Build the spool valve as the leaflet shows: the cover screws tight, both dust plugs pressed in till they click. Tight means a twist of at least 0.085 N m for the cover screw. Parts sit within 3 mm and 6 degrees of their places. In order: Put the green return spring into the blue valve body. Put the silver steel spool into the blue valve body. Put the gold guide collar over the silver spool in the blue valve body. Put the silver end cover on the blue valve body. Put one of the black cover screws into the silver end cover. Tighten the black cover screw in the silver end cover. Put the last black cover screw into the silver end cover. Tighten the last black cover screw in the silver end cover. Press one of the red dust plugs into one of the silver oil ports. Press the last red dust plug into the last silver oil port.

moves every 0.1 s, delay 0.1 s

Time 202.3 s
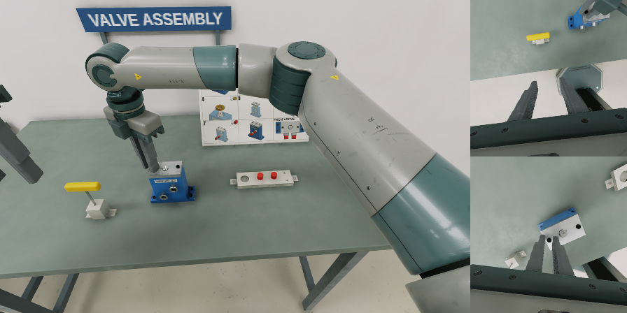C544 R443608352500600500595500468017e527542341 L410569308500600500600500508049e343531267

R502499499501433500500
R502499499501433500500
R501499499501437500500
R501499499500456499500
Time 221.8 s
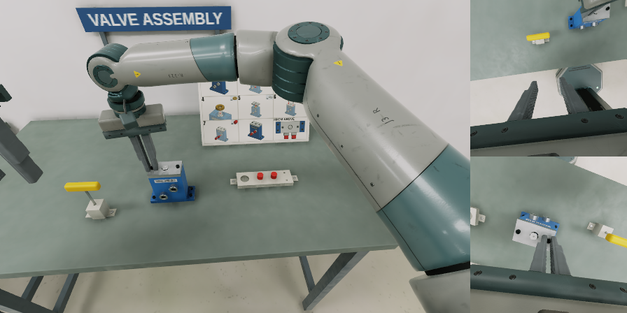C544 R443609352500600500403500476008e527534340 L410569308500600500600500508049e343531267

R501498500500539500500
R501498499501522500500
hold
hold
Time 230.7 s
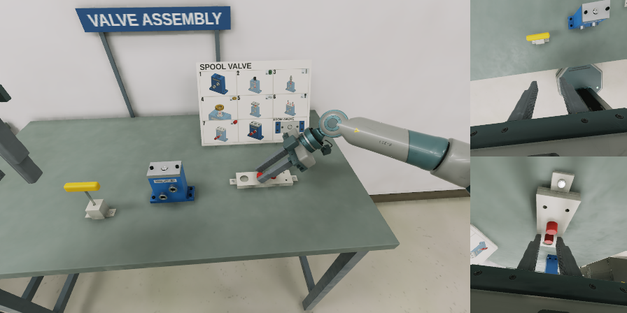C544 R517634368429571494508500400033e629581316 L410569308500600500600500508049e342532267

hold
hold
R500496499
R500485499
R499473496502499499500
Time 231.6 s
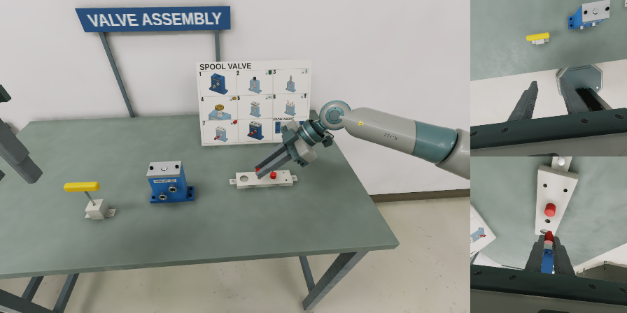C544 R513624361436577498517512402019e628573319 L410569308500600500600500508049e342532267

R461507443532475478500e458484536
R456509449533475478500e440488545
R453508458533476478500e420491550
R449507465533477479500e402492550
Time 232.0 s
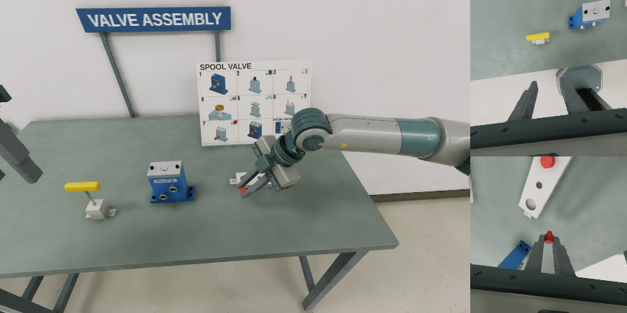C544 R500627342456589515550538423019e610569333 L410569309500600500600500508049e342532267

R445505473532477480500e388493544
R442505479531478480500e379497534
R437504486531478480500
R433503491532478480500
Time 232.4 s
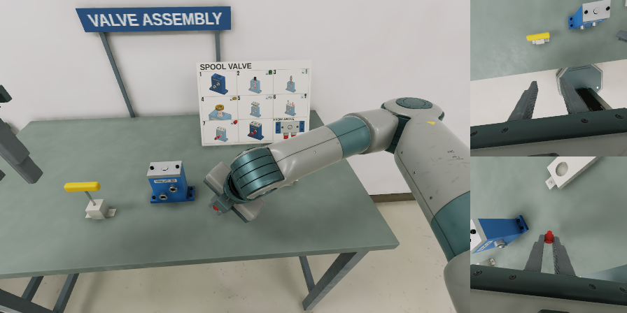C544 R481629333471587539578545457019e570566346 L410569308500600500600500508049e343532267

R429502496532477480500
R429502498531478480500
R440501504525482484500
R459500510517487489500
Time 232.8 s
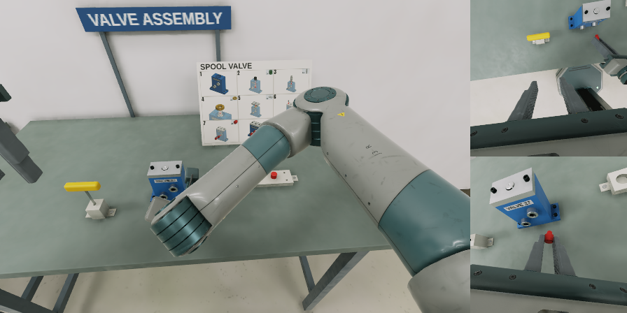C544 R456631332477574563594533496019e530561343 L410569308500600500600500508049e343531267

R480499513509493495500
R493499509
hold
hold
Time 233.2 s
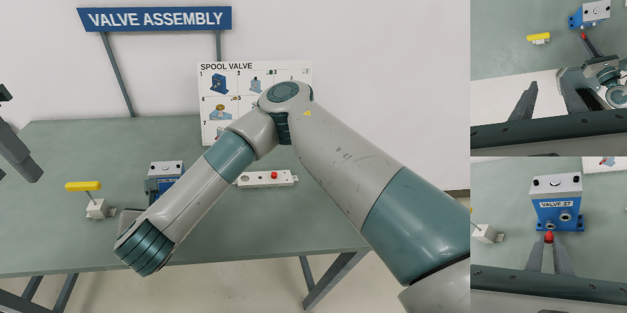C544 R448631336476568569596526508019e525558341 L410569309500600500600500508049e343531268

hold
R501499500
R501500502
R502500504
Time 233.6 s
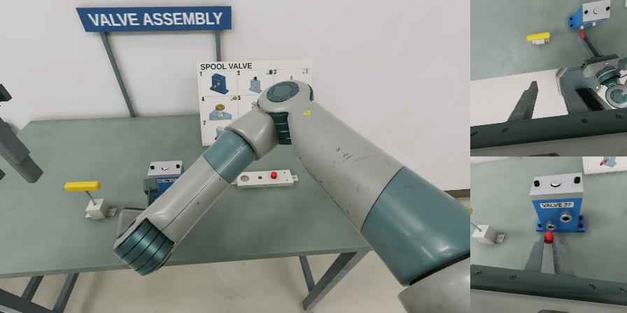C544 R448631336476568569596526508019e525558342 L410569309500600500600500508049e343531268

R501501505
R501500506
R501500506
R501499506
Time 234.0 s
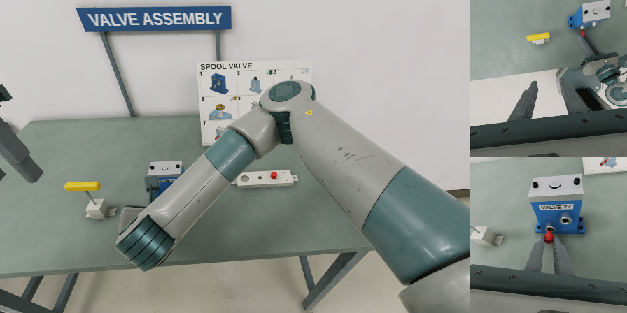C544 R448631338476568569596526508019e526558342 L410569309500600500600500508049e343531267

R500499506
R500499506
R500499507500500500500
R500500506
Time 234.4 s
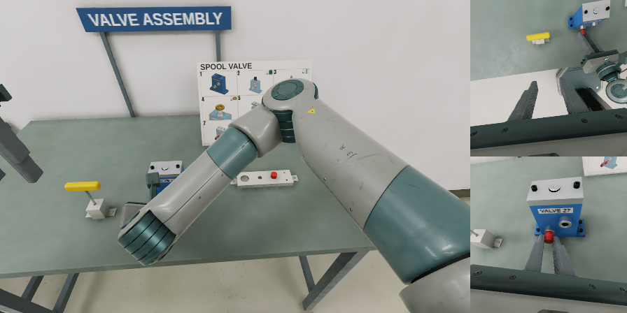C544 R448631340476568569596526508019e527558342 L410569309500600500600500508049e343531268

R500500504
R500500504
R500500505
R500500506
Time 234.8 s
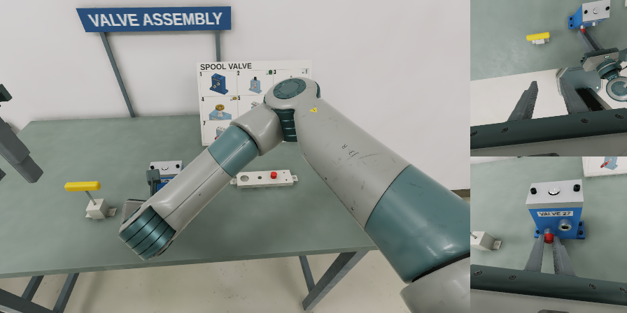C544 R448631341476568569596526508019e528557343 L410569309500600500600500508049e343531268

R501500500
hold
hold
hold
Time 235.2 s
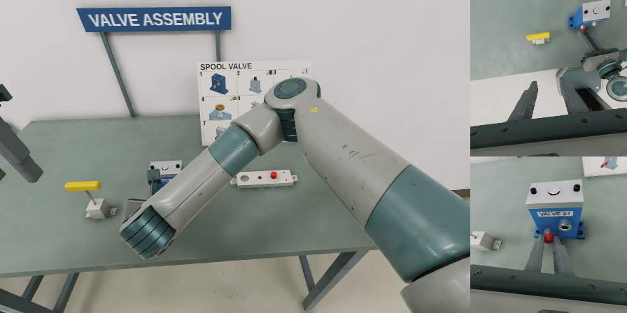C544 R448631341476568569596526508019e528557343 L410569309500600500600500508049e343531268

hold
hold
R500500500500500500515
R500500500500500500508
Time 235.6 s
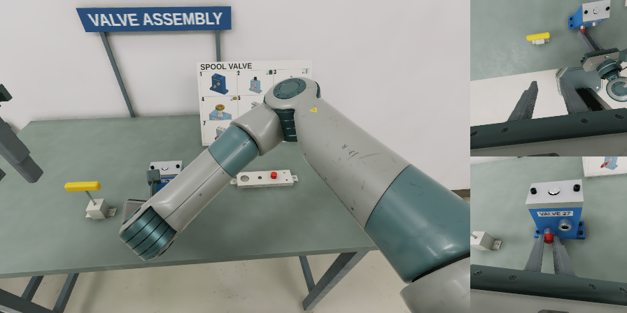C544 R448631341476568569596526508019e528557343 L410569309500600500600500508049e343531268

hold
hold
hold
hold
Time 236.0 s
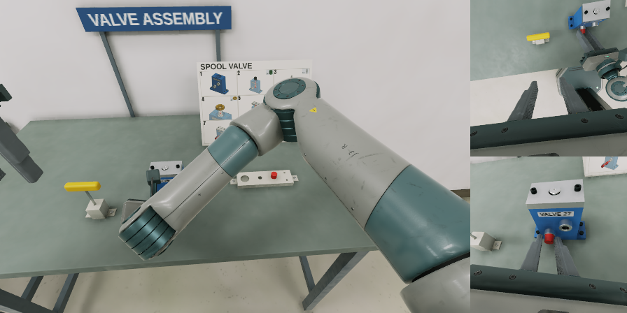C544 R448631341476568569596526508027e528557342 L410569308500600500600500508049e343531267

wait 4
R502499499
hold
hold
hold
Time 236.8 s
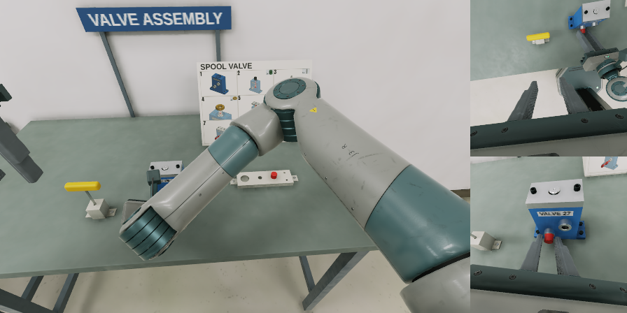C544 R448631341476568569596526508027e528557342 L410569308500600500600500508049e343531267

R506499487499501501506
R515499477495502502500
R536498477486505504500
R558497486477509507500
R575496494471512510500
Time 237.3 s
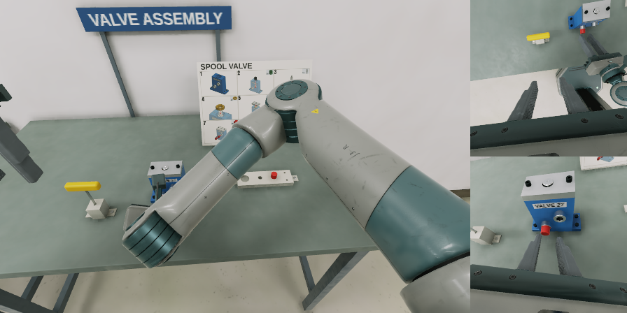C544 R455631335477574563596529502033e539559345 L410569309500600500600500508049e344531268

R581495497468514511500
R578494500467514511500e628494495
R574493504466514511500e625493481
R570492511465514511500e623494469
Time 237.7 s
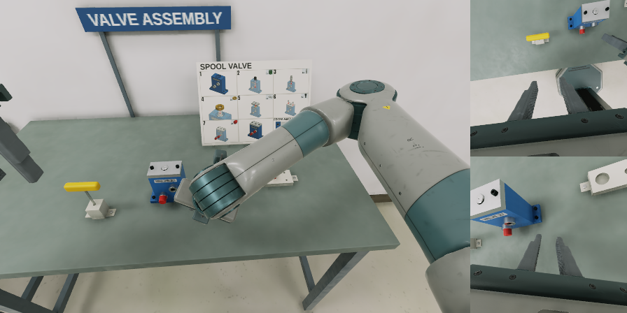C544 R481630334474590536590536474033e580558345 L410569308500600500600500508049e342531267

R569491518464514512500e613499459
R566489529463515513500e597503455
R563488537463515513500e575509458
R556485545464515513500
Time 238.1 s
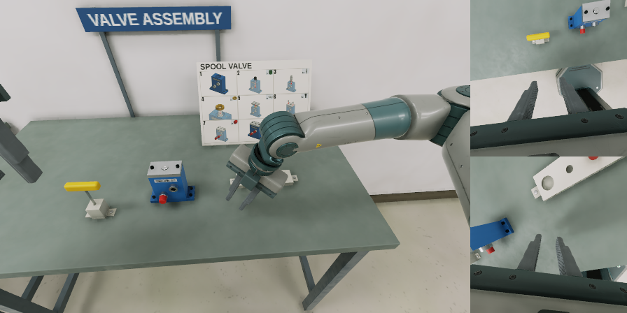C544 R504627341465594501578530445033e615558331 L410569308500600500600500508049e342531267

R551486550465515512500
R546486552466514512500
R542487551468513511500
R532496540475510509500
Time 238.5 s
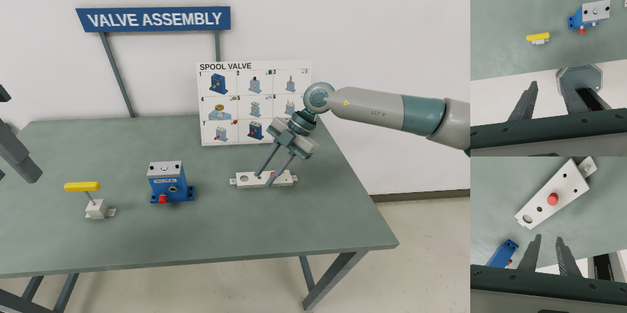C544 R522623359449581470563511423033e622565325 L410569308500600500600500508049e342532267

R520509525485506505500
R509514510493503502500
hold
R500503499
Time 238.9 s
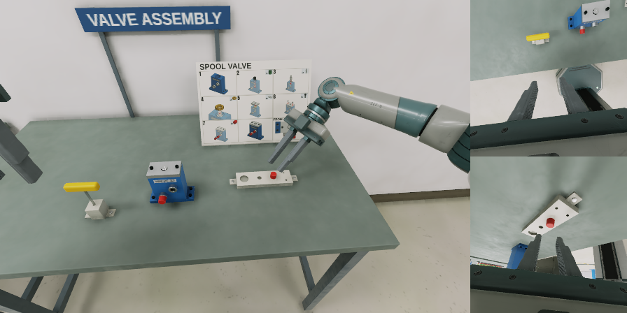C544 R529625368441570460557500418033e619569326 L410569308500600500600500508049e342532267

hold
hold
hold
hold
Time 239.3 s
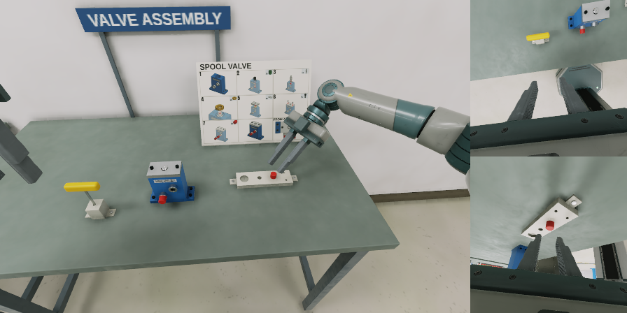C544 R529625368442571460557500418033e619569327 L410569308500600500600500508049e342532267

hold
R499499499
hold
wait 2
R500506499
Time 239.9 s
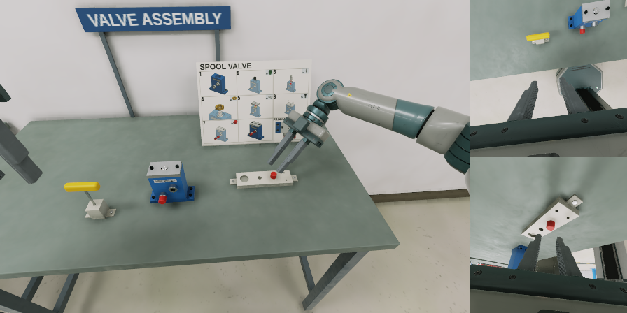C544 R529625368442571460557500418033e619569327 L410569308500600500600500508049e342532267

R500512499
R500517498
R501515499
R501514499
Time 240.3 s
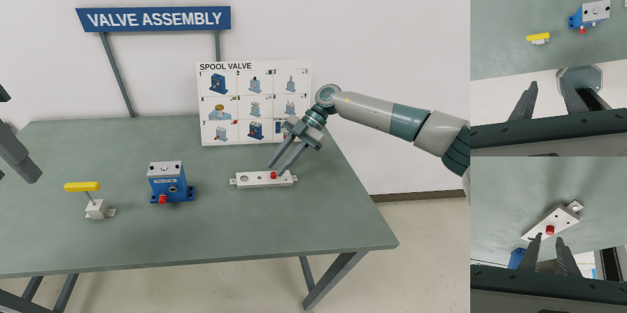C544 R529630368442571460557500418033e618572327 L410569308500600500600500508049e342532267

R501512499
R500508499
hold
hold
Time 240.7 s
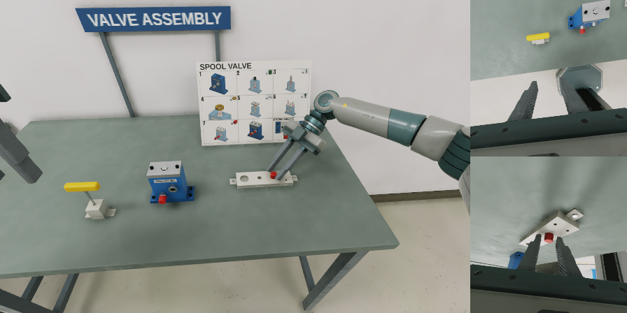C544 R529634368442571460557500418033e618574327 L410569308500600500600500508049e342532267

hold
R500499499500500500480
hold
hold
hold
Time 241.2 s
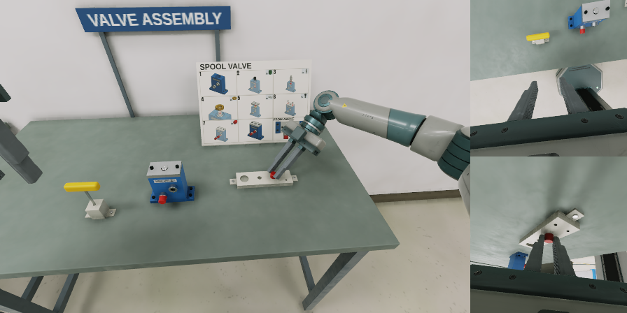C544 R529634368442571460557500418019e618574327 L410569308500600500600500508049e342532267

R501497499
R501486499
R498474498502500500500e502485502
R486468491509497499500
R471470483518495497500
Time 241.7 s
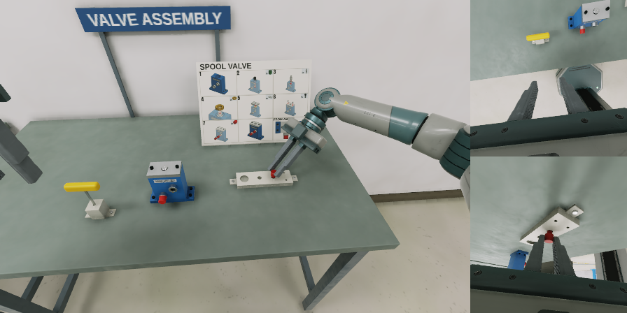C544 R528628368442571461557501418019e619569326 L410569308500600500600500508049e342532267

R455481475528492495500
R446492471534491494500
R442500470536490493500
R440502470537490494500
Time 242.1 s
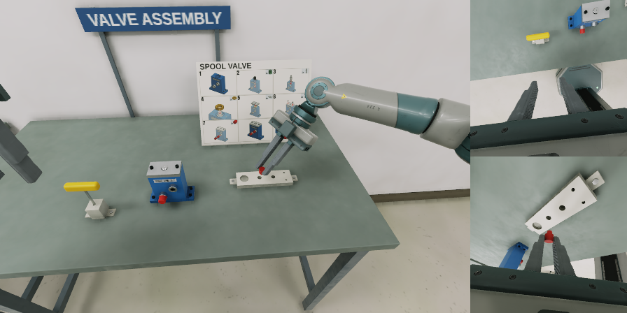C544 R513623360450585482565523427019e619562328 L410569308500600500600500508049e342531267

R440502470537490494500
R440500469537490494500
R440499469537490494500
R439497470538490494500
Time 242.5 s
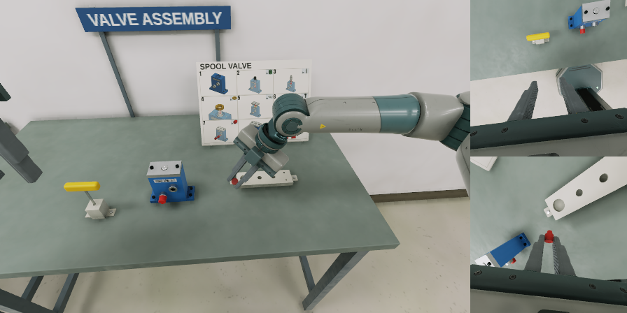C544 R493624350458589516575544451019e603557337 L410569308500600500600500508049e342531267

R438497471538490494500e404504531
R438496471538491494500
R439495470537491494500
R443494472535491495500
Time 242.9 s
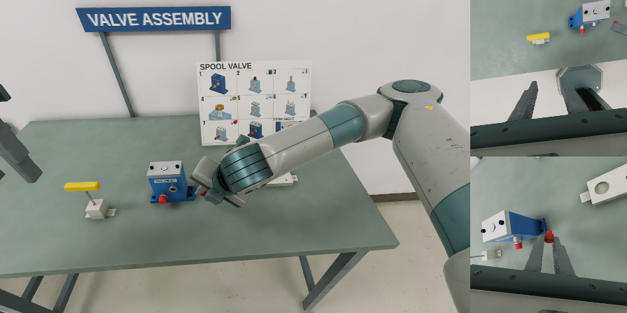C544 R471624340460578549583553484019e566560346 L410569308500600500600500508049e343532267

R457494484527493496500
R473495498517496498500
R489497505508499499500
hold
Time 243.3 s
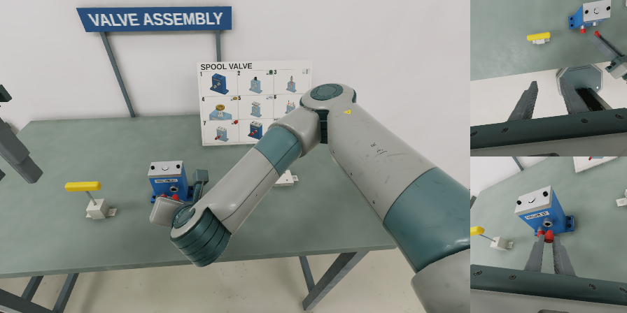C544 R457623335459562567586551506019e545561346 L410569309500600500600500508049e343531268

hold
hold
R500499499
hold
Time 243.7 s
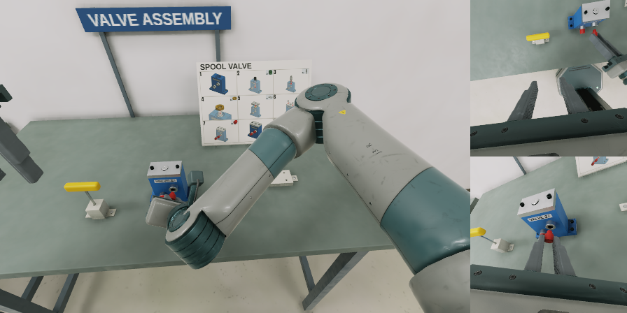C544 R456622336459561568586551506019e544561346 L410569308500600500600500508049e343531267

R500500502
R501500504
R501501505
R500500505
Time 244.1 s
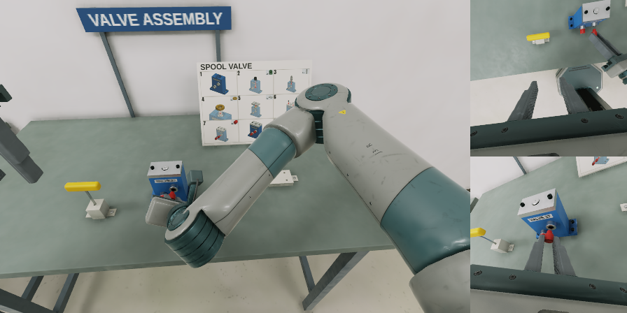C544 R456623337459561568586550506019e545561346 L410569308500600500600500508049e343531267

R500500505
R500500506
R501500505
R501499505
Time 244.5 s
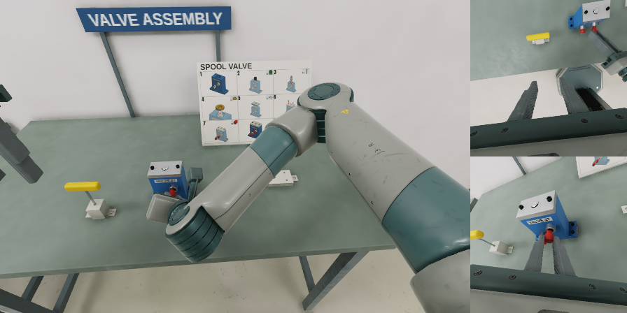C544 R456623339459561568586550506019e546561346 L410569308500600500600500508049e343531267

R500499506
R500499506
R499499505
R500499504
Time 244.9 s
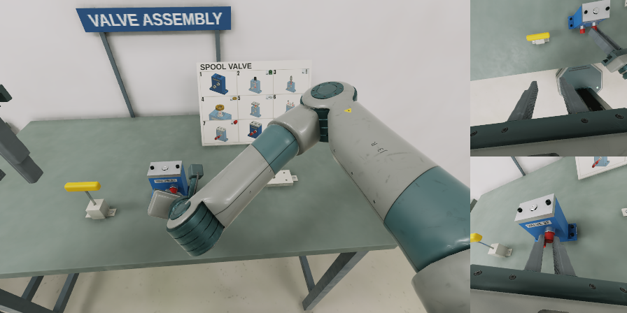C544 R456623341459561568586550506019e547560346 L410569309500600500600500508049e343532267

R500499504
R499499505
R499500506
R500499500500500500500
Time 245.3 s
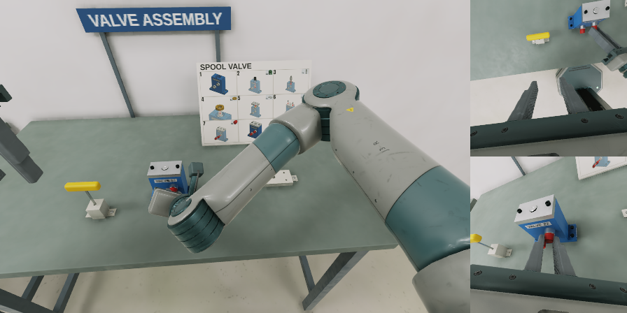C544 R456623342459562567586550506019e548560347 L410569309500600500600500508049e343532268

hold
hold
hold
hold
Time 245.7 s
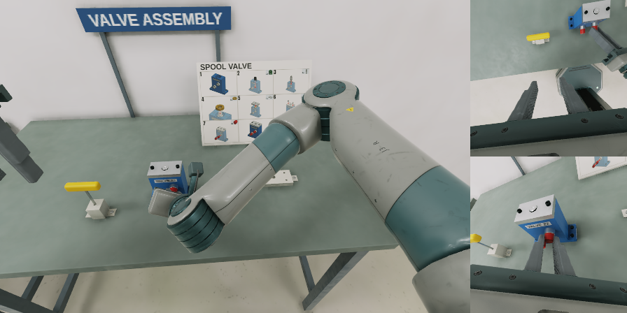C544 R456623341459562567586550506019e548560346 L410569309500600500600500508049e343532267

hold
R501499499
hold
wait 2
R501499499500500500514
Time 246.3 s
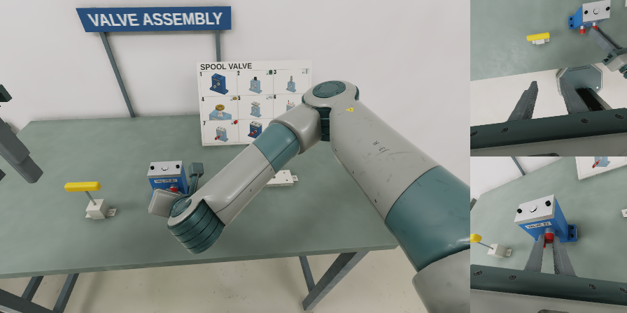C544 R456623341459562567586550506019e548560346 L410569308500600500600500508049e343532267

R501499499500500500508
hold
hold
hold
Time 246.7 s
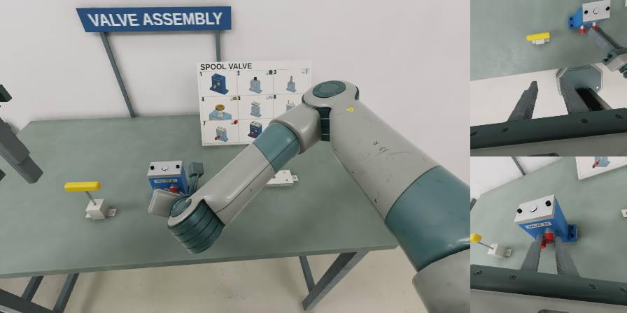C544 R456623341459562567586550506027e548560346 L410569308500600500600500508049e343531267

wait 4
R502499499501500501500
hold
hold
R501499499500500500500
hold
hold
R501495490
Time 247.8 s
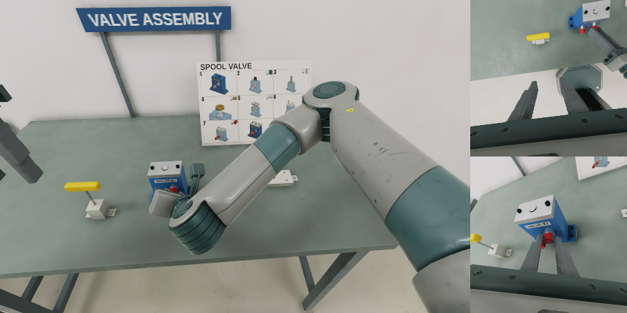C544 R456623341459561568586550507027e548560346 L410569308500600500600500508049e343531267

R502490480
R502472477
R501452484
R501437492
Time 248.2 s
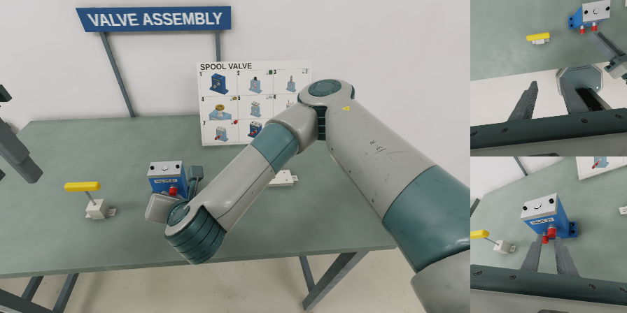C544 R456615335459561568586551507027e544556346 L410569308500600500600500508049e343531267

R502432496
R502440496
R502452497
R501470497
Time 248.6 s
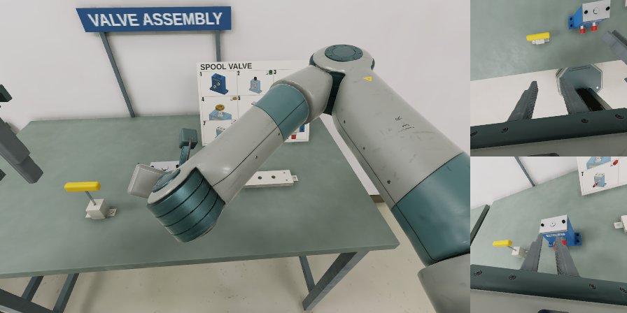C544 R457594334459561568586550507027e545541345 L410569308500600500600500508049e343532267

R501485499
hold
hold
hold
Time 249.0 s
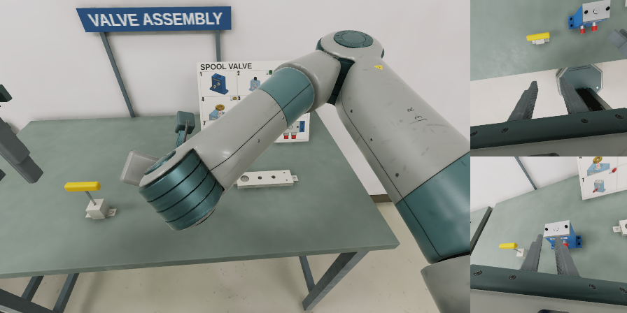C544 R457591334459561568586550507027e546538345 L410569309500600500600500508049e343531267

hold
hold
hold
hold
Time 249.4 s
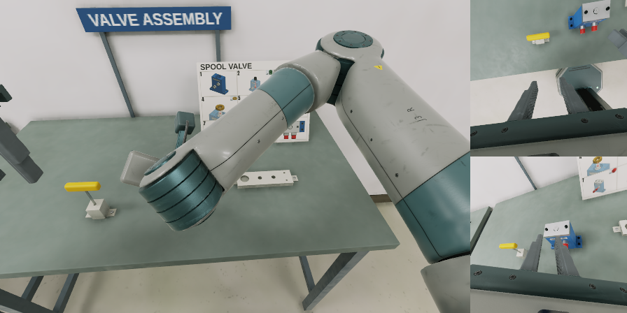C544 R457591334459561568586550507027e546538345 L410569308500600500600500508049e343531267

hold
hold
hold
hold
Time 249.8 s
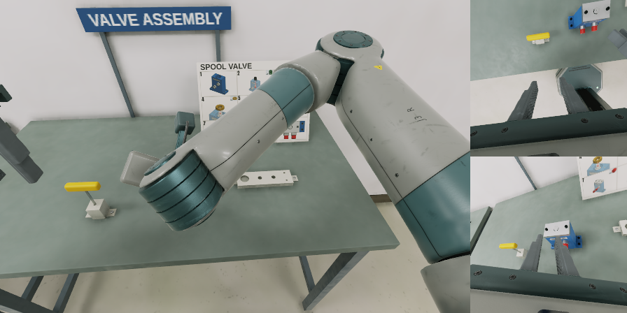C544 R457591334459561568586550507027e546538345 L410569308500600500600500508049e343531267

done
